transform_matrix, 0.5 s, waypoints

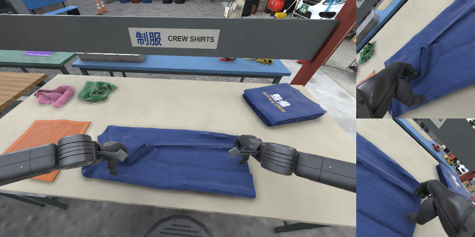R 409 -221 829, 6 0 -100, 100 0 6, 58, tips 15 10 125, 21 83 125, 4 83 126, -12 83 122, -28 85 109. L 316 256 839, -19 0 -98, -98 0 19, 57, tips 15 -11 124, 21 -83 125, 4 -83 125, -12 -84 122, -28 -85 109. Base. Head 5 44. Camera 103 7 1355, 67 6 -74, 9 -100 -1
right matrix: 0.004 0.998 0.057 0.409 1.000 -0.004 0.001 -0.221 0.002 0.057 -0.998 0.829; gripper: 0.058; thumb: 0.015 0.010 0.125; index: 0.021 0.083 0.125; middle: 0.004 0.083 0.126; ring: -0.012 0.083 0.122; little: -0.028 0.085 0.109
left matrix: -0.002 -0.981 -0.194 0.316 -1.000 0.003 -0.003 0.256 0.003 0.194 -0.981 0.839; gripper: 0.057; thumb: 0.015 -0.011 0.124; index: 0.021 -0.083 0.125; middle: 0.004 -0.083 0.125; ring: -0.012 -0.084 0.122; little: -0.028 -0.085 0.109
base: 0.000 0.000 0.000
head: 0.085 0.766

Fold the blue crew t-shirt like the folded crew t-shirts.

right matrix: -0.018 1.000 0.003 0.395 1.000 0.018 0.000 -0.221 0.000 0.003 -1.000 0.829; thumb: 0.015 0.010 0.124; index: 0.021 0.084 0.125; ring: -0.013 0.083 0.122
left matrix: -0.024 -0.968 -0.249 0.301 -1.000 0.024 0.004 0.250 0.002 0.249 -0.968 0.842; index: 0.021 -0.084 0.125; ring: -0.013 -0.083 0.122
